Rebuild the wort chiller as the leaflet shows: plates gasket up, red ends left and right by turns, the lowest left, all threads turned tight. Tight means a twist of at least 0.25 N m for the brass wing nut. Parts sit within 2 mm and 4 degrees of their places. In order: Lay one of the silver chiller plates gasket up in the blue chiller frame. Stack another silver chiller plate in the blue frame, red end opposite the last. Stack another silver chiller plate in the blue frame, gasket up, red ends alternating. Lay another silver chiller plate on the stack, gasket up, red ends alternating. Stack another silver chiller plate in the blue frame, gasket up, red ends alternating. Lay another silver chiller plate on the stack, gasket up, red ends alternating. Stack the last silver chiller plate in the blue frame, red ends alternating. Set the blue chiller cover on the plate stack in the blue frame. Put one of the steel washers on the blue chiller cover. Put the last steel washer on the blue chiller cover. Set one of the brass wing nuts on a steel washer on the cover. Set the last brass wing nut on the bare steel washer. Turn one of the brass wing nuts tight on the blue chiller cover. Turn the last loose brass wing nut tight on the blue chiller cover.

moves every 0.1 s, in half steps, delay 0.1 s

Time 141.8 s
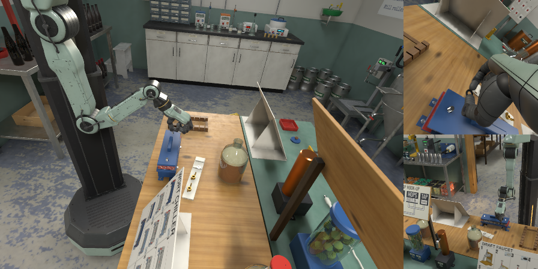C538 R482661457501600500600499496005t523538629i524571631m508554579r486550570e377648448

R459506518501494502500
R480506510
Rt500503499i500497499
Rm500499502r500500502
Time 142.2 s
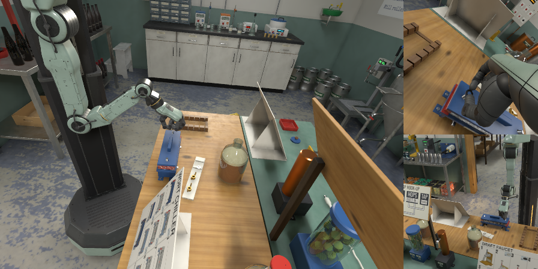C538 R476662460501600500600499499005t522538629i524571631m508554578r486550570e372648447

R501500497501500502500
R499500498m500500503r500499502
Rt501503499m500500502r500499502
hold
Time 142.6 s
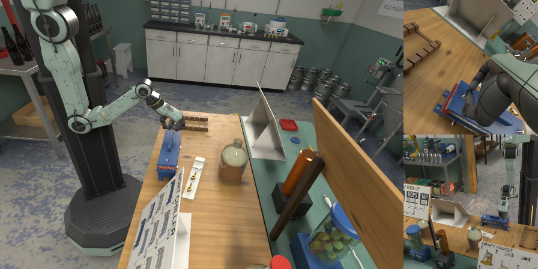C538 R476662460500600500600500499004t522538629i524571631m508553581r486550572e372648447

R500502500
R500506500
R500508500
R500512500
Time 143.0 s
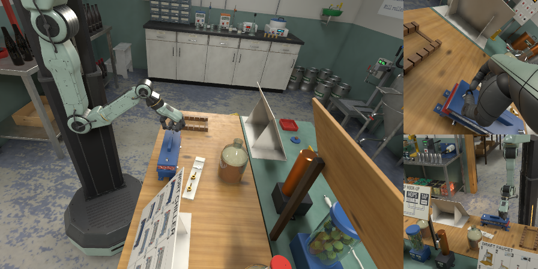C538 R476663460500600500600500499004t523538629i524571631m508553582r486549573e372648447

R500514500
R500514500
R500514500t500502499i500498499
R500512500t500501500i500499500
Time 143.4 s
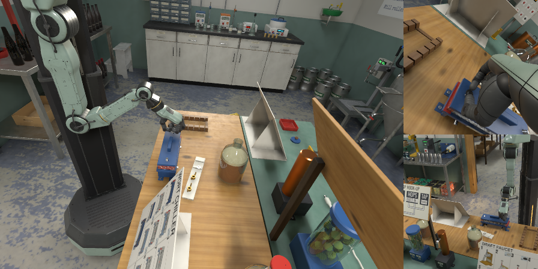C538 R476666460500600500600500499004t523538629i524571631m508553582r486549573e370648447

R500508500t500499500i500501500
hold
Rt500498500i500502500
Rt500496500i499505500m500500503r500499503
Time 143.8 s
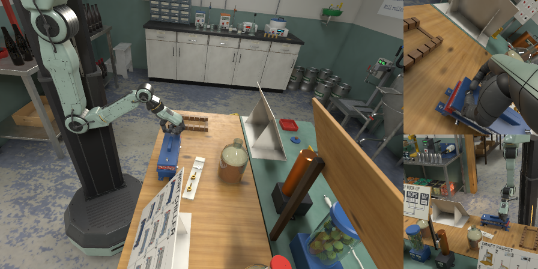C538 R476667460500600500600500499005t523538629i524572631m508553582r486549573e369648447

Rt499498500m500500505r500499505
Rm500500506r500499505
R500498500t500501500
R500496500r500500502
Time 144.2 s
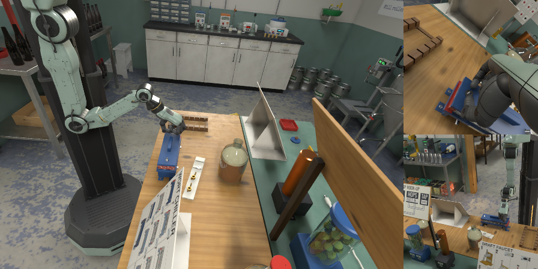C538 R476667460500600500600500499010t522535629i523576631m508552587r487548578e369648447

R502490499m500500501
R505480497m500500501
R521474489498498501500
R543474475496496505500
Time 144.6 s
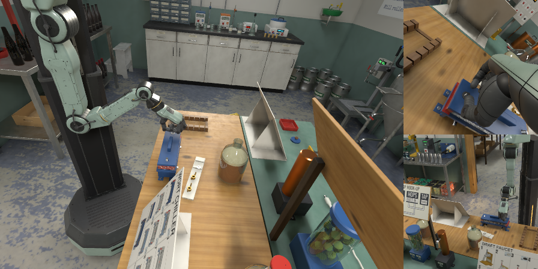C538 R477664459500600500600500499009t523536629i523577631m508552589r487548579e371648447

R562484459497494507500
R577496445498494504500
R577514435500496500500
R570530431
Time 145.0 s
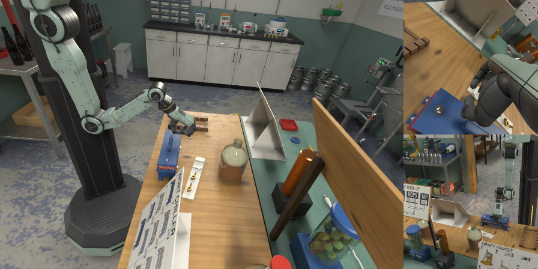C538 R494663447497600499600504503009t523536629i523577631m508552589r487548579e391647447

R561542427502498496500
R553550427503498493500
R546556426
R541558430500500496500
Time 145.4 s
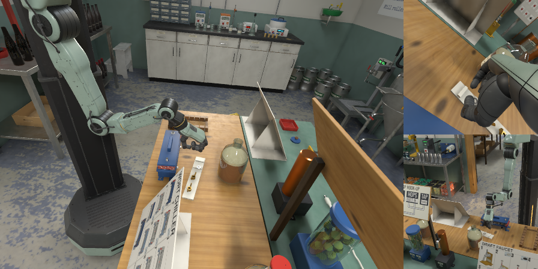C538 R506673431498600501600502505009t523536629i523577631m508552589r487548579e399645442

R532548442
R521532461
R511518479
hold
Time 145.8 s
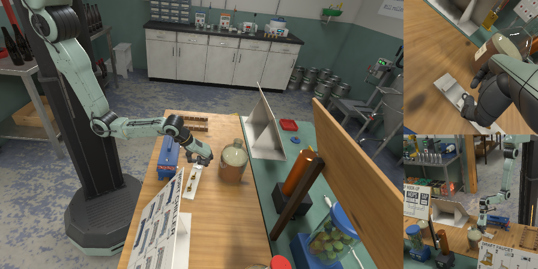C538 R512681422499600501600501505009t523536629i523577631m508552589r487548579e402644439

hold
R498500501
R500506500
R500510500
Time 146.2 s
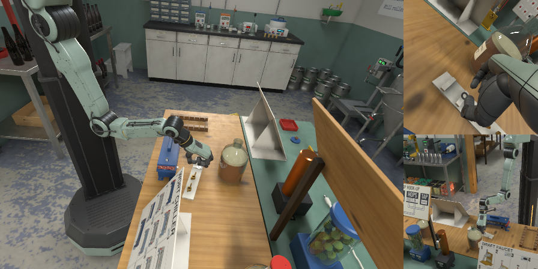C538 R512682421500600500600500505009t523536629i523577631m508552589r487548579e402644439

R500516500
R501520502499500498500
R501520502
R500518500
